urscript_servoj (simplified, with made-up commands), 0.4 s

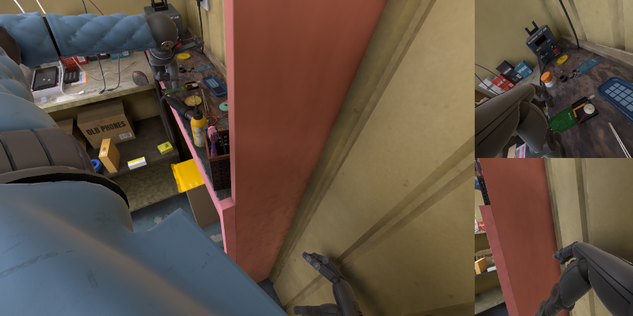R joints 1 31 -48 106 78 -15 -13, 301 18 791, -13 79 -60, 88 37 31, 96, tips 17 -13 122, 29 106 123, 6 107 125, -18 107 121. L joints -22 94 17 99 55 -79 91, 430 642 1002, 0 0 -100, -29 -96 0, 29, tips 17 -15 108, 27 -78 109, 6 -44 75, -13 -40 67. Torso joints 386. Camera 105 55 1386, 48 45 -76, 68 -73 0
right: servoj([0.0099, 0.5455, -0.8412, 1.8555, 1.3635, -0.2550, -0.2254])
right: rq_move(0)
right: set_thumb([0.017, -0.013, 0.122])
right: set_index([0.029, 0.106, 0.123])
right: set_middle([0.006, 0.107, 0.125])
right: set_ring([-0.018, 0.107, 0.121])
left: servoj([-0.3769, 1.6410, 0.2969, 1.7340, 0.9560, -1.3717, 1.5810])
left: rq_move(177)
left: set_thumb([0.017, -0.015, 0.108])
left: set_index([0.027, -0.078, 0.109])
left: set_middle([0.006, -0.044, 0.075])
left: set_ring([-0.013, -0.040, 0.067])
set_torso([0.386])

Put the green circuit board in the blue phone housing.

left: servoj([-0.4154, 1.6582, 0.2812, 1.7233, 0.9594, -1.3341, 1.6211])
left: rq_move(178)
left: set_index([0.026, -0.078, 0.109])
